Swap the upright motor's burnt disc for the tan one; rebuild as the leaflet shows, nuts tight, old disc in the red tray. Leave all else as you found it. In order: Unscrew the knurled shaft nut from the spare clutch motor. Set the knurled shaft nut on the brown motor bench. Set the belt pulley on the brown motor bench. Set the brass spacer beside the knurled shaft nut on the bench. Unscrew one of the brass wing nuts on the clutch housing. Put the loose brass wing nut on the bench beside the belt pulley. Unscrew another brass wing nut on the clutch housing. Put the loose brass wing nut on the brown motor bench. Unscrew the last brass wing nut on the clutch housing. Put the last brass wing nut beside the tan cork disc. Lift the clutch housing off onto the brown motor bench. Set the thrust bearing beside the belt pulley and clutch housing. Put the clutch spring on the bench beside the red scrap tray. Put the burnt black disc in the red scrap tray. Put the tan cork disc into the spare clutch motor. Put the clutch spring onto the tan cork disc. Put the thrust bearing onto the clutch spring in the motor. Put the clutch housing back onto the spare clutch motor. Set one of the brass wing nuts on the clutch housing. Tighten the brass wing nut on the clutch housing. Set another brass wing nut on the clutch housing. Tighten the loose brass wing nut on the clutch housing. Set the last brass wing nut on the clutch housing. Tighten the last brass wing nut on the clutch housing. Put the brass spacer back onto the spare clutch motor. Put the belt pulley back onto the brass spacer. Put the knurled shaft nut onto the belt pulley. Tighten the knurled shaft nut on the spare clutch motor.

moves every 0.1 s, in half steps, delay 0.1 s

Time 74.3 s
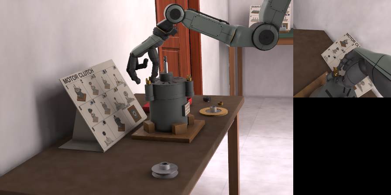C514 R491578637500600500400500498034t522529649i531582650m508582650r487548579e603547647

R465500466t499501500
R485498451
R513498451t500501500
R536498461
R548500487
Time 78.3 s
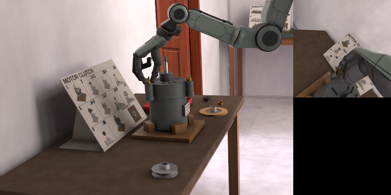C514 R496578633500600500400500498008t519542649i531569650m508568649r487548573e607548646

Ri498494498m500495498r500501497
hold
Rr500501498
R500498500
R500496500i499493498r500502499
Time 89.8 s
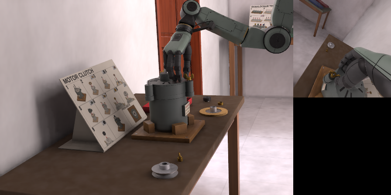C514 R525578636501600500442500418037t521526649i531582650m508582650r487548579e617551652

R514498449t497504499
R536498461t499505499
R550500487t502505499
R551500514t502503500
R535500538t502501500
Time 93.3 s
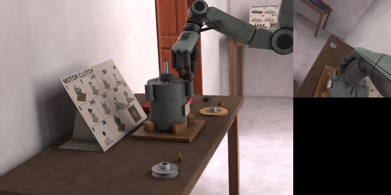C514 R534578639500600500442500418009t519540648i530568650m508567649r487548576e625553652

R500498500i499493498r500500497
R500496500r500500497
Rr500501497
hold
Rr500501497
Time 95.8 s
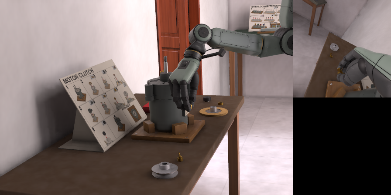C514 R529602606501600500433501426008t520540648i531567650m508567649r487551567e629553647

R493582442500506502500
R494580448500506502500
R497574465
R499568482
R499556494498502502500
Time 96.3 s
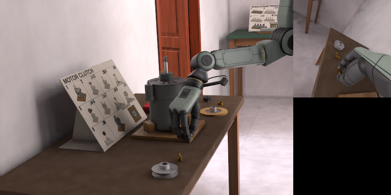C514 R527623593501600501429501429008t520540648i531567650m508567649r487551567e626553644

R500542500t502509498i499495499m499496499
R500522502t501503499i500498499m500499499
R500508502t500499500i500500499m500500499
Ri500501500m500501500
Rt500499500m500501500
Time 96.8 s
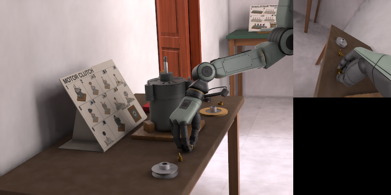C514 R527631593500600500429500430010t520539648i532568650m508568649r487551567e624553643

Ri500501500m500501500
Rt500497500i500503500m500503500
Rt500493500i500510500m500509500r500499504
Rt500491500i500512500m500509500r500498506
Rt500491500i499511499r500499506
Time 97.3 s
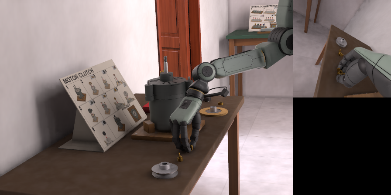C514 R527631593500600500429500430025t520533648i531577650m508576649r487550571e624553643

Rt500493501i499507500r500499507
Rt500500501i499502500r500499507
Rt500503500i500501500m500499500
Rt500508499i500498500m500497499r500499500
Rt501513497i500495499m500495498r500500496
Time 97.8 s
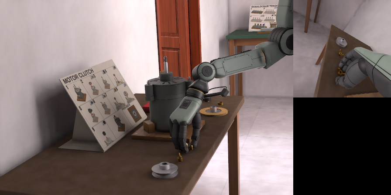C514 R527631593500600500429500430032t520530649i530583649m508578649r487549579e624553643

Rt501512497
Rt501508498i500496499m500497499r500500496
Rr500500497
Rt499490503i500505502m500505502r500500499
Rt499490503i500502502r500500506
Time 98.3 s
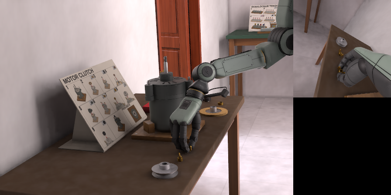C514 R527631593500600500429500430016t521541646i530579649m508574648r487549573e624553643

R500486500i500500501
R500466500
R500440502
R499416506500504500500m500501500
R498404516500510500500
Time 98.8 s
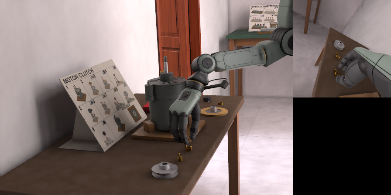C514 R527621593500600500429499430026t520533649i530579650m508578650r487549579e626553644

R494400525500516498500
R493400531500520498500t500499500i500501500m500501500
R491400533502522498500
R491400533502524498500m500501500
R491398533500524498500
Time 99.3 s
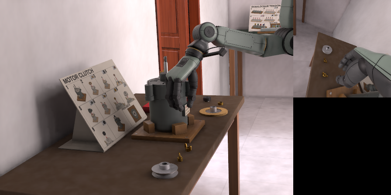C514 R525593601499600500417499444028t520533649i530580650m508580650r487549580e629553645

R493398535500522498500t500499500i500501500m500501500
R491398535500522498500
R491398535502522498500t500498500i500501500m500501500
R491400535502524498500t500499500
R487406545500524498500t500499500i500501500m500501500
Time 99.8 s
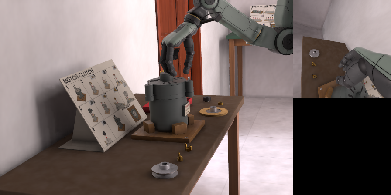C514 R523562612499600500406499465031t519531649i531581650m508581650r487549580e620552644

R485414558500526498500
R480434576502526498500
R476458591502526498500
R475482599500524498500
R474498603500524500500
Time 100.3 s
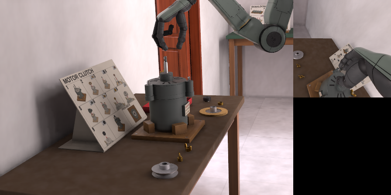C514 R517547633500600499401500489032t519531649i531582650m508582650r487549580e609549647

R474516603502524500500
R475528599502524500500
R478542594502524500500
R478552590502524500500
R480562580502522500500
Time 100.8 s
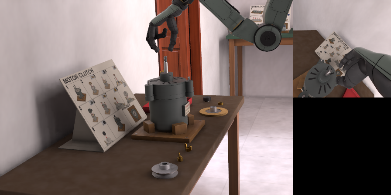C514 R511556660501600499401501512032t519531649i531582650m508582650r487549580e610549653

R484566566502518500500
R489568547502512502500
R494570525502506502500
R499564510
R500552500
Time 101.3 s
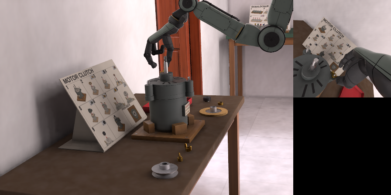C514 R508574672501600499402501521032t519531649i531582650m508582650r487549580e616551654

R500532498
R500514498
hold
hold
R500500502
R493500509
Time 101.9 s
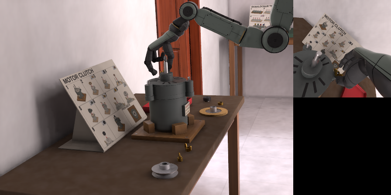C514 R508578672500600500402500521032t519531649i531582650m508582650r487549580e618551654

R483500516500502500500
R477500517
R474500512
R467498503
R463498490t500505499
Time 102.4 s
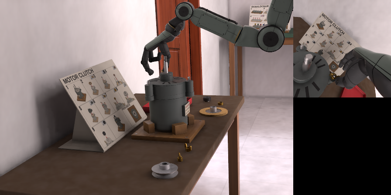C514 R503578675501600500402501522037t519526649i531582650m508582650r487549580e612550655

R468500473t501506499
R482500457t503506499
R507498453t505505500
R529500458
R545502481t505499501
